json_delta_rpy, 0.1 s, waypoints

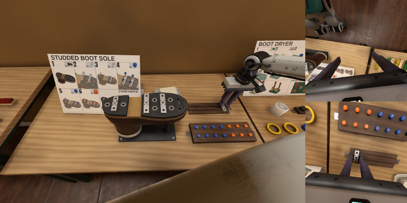R 411 -515 768, 0 0 -100, 28 96 0, 28. L 365 381 1088, 0 0 -100, 0 100 0, 128. Base. Head -18 52. Camera 141 -23 1305, 59 -19 -79, -31 -95 0

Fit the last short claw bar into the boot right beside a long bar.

{"right": {"position": {"x": 0.0, "y": 0.0, "z": -16.0}, "rotation": {"roll": 0.0, "pitch": 0.0, "yaw": -0.6}}, "left": {"position": {"x": 0.2, "y": 0.0, "z": 0.1}}, "base": {"forward": 0.0, "left": 0.0, "turn_left": -0.1}, "head": {"pan": 0.9, "tilt": -0.4}}
